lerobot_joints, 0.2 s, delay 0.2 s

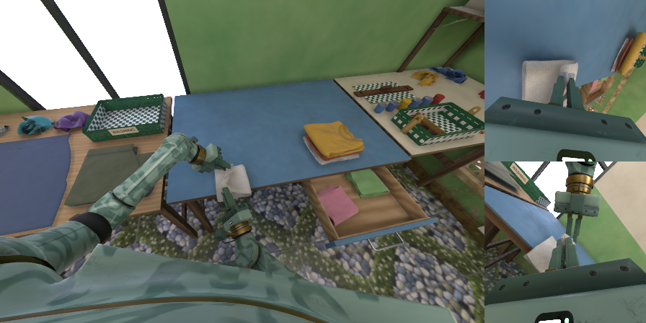R joints 6 6 -63 83 -108 -41 -108, 370 108 843, 84 54 11, 18 -46 87, 4. L joints 23 29 -28 102 83 -82 -109, 474 127 842, 25 -61 -75, 24 -71 66, 8. Torso joints 344. Base. Head 9 54. Camera 135 11 1371, 58 9 -81, 15 -99 0
{"right_j1.pos": 6.0, "right_j2.pos": 6.0, "right_j3.pos": -63.4, "right_j4.pos": 83.1, "right_j5.pos": -107.7, "right_j6.pos": -41.3, "right_j7.pos": -108.2, "right_grip.pos": 4, "left_j1.pos": 23.2, "left_j2.pos": 29.5, "left_j3.pos": -27.5, "left_j4.pos": 101.6, "left_j5.pos": 82.8, "left_j6.pos": -81.5, "left_j7.pos": -109.1, "left_grip.pos": 7, "t1.pos": 344.4, "forward.pos": 0.0, "left.pos": 0.0, "turn_left.pos": 0.0, "pan.pos": 8.7, "tilt.pos": 54.4}

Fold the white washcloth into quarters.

{"right_j1.pos": 6.2, "right_j2.pos": 2.7, "right_j3.pos": -64.3, "right_j4.pos": 75.2, "right_j5.pos": -110.4, "right_j6.pos": -41.5, "right_j7.pos": -118.9, "right_grip.pos": 0, "left_j1.pos": 17.3, "left_j2.pos": 29.6, "left_j3.pos": -22.9, "left_j4.pos": 97.3, "left_j5.pos": 87.4, "left_j6.pos": -73.1, "left_j7.pos": -123.7, "left_grip.pos": 6, "t1.pos": 344.4, "forward.pos": -0.1, "left.pos": 0.0, "turn_left.pos": 0.0, "pan.pos": 8.7, "tilt.pos": 54.4}
